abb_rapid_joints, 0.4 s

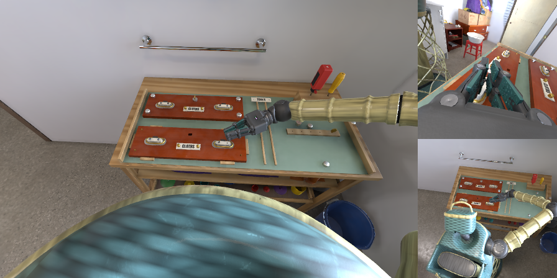R joints 94 38 55 106 1 -51 -118, 564 33 105, -51 82 -25, 85 52 -3, 8. Torso joints 663. Base. Camera 120 16 700, 55 13 -82, 22 -97 0
MoveAbsJ [94.3,38.3,55.0,105.9,0.7,-51.4,-117.9], vmax, fine, tool0;
g_MoveTo 7.9;
Set_torso [662.7];
Set_base [0.0,0.0,0.0];

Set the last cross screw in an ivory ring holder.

MoveAbsJ [94.0,38.2,55.0,105.6,0.1,-51.5,-118.8], vmax, fine, tool0;
g_MoveTo 0.3;
